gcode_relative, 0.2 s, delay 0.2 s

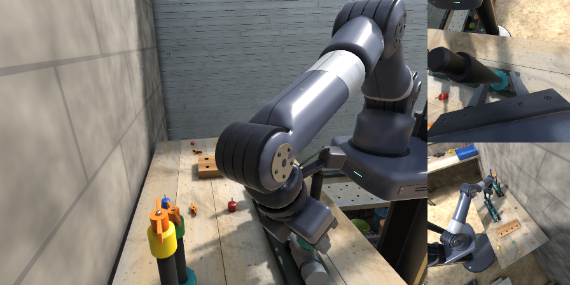R 453 344 97, -50 -26 -83, -46 89 0, 49. Base. Camera 628 636 401, -7 -92 -39, -99 10 -4

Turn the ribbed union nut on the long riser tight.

G91 G1 X-0.9 Y0.1 Z0.1 A0.0 B0.1 C21.2 S49.3
